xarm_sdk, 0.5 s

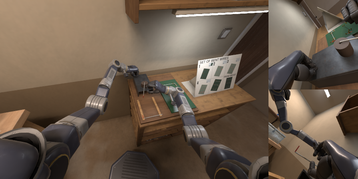R 542 -31 129, 5 91 -40, -5 40 91, 7, tips 17 31 106, 18 63 108, 6 44 74, -10 40 66, -21 39 60. L 717 54 99, 19 -24 -95, -55 78 -30, 0, tips 15 -49 121, 22 -54 127, 4 -50 124, -12 -51 122, -27 -53 109. Base. Camera 107 8 623, 65 7 -75, 10 -99 0
right.set_servo_cartesian([542.3, -31.1, 129.2, 113.8, 3.4, 178.7])
right.set_gripper_position(63)
right.move_thumb(17.4, 31.3, 106.4)
right.move_index(18.0, 63.2, 107.5)
right.move_middle(6.1, 43.7, 74.0)
right.move_ring(-9.9, 40.0, 66.0)
right.move_little(-21.4, 39.2, 59.7)
left.set_servo_cartesian([717.0, 54.1, 98.8, -162.5, 0.8, -144.7])
left.set_gripper_position(0)
left.move_thumb(14.7, -48.9, 121.4)
left.move_index(22.2, -54.2, 126.8)
left.move_middle(3.9, -50.3, 123.8)
left.move_ring(-12.3, -50.7, 121.7)
left.move_little(-27.1, -52.6, 108.7)
base.move(0.0, 0.0, 0.0)

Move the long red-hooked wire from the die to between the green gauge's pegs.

right.set_servo_cartesian([543.3, -13.2, 118.0, 114.4, 1.3, 183.9])
right.move_thumb(17.4, 31.2, 106.4)
right.move_index(18.0, 63.0, 107.4)
right.move_middle(5.9, 44.1, 73.6)
right.move_ring(-9.9, 40.0, 66.2)
right.move_little(-21.1, 39.2, 59.0)
left.set_servo_cartesian([712.2, 53.6, 77.0, -164.1, -0.2, -145.1])
left.move_thumb(15.9, -49.9, 120.4)
left.move_index(20.6, -44.1, 123.4)
left.move_middle(3.7, -47.8, 123.8)
left.move_ring(-12.3, -51.5, 121.7)
left.move_little(-27.0, -52.7, 108.7)
base.move(-0.1, 0.0, 0.0)
